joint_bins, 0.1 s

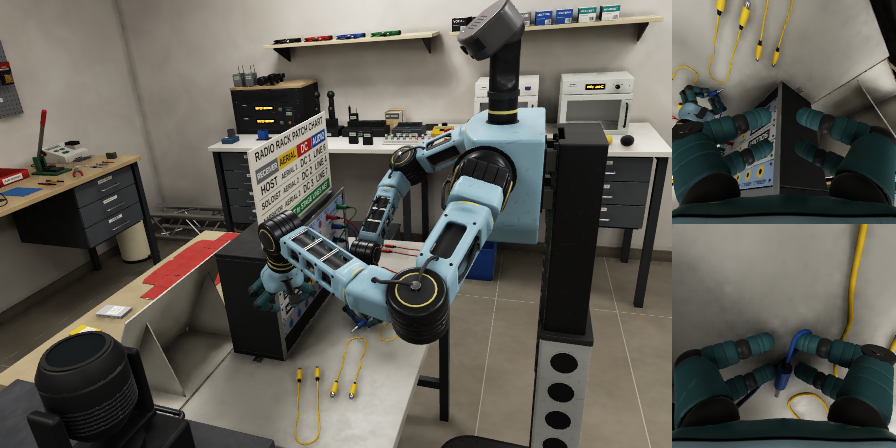R joints 69 9 -118 80 72 -54 -84, 392 5 793, 2 6 -100, -97 25 0, 15, tips 18 -16 108, 19 15 108, -19 18 109, -19 -16 108. L joints 17 65 -13 111 -102 82 68, 471 315 1037, 26 -29 -92, 74 67 0, 21, tips 19 18 109, 19 -19 109, -19 -19 109, -19 19 109. Torso joints 804. Base. Camera -21 1137 1607, 36 -85 -38, -93 -36 -8

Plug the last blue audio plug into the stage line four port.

128 128 128 128 128 128 128 96 128 121 130 128 136 130 128 134 130 128 120 131 128 128 128 128 128 128 128 48 128 128 128 128 128 128 128 128 128 128 128 128 128 128 128 128
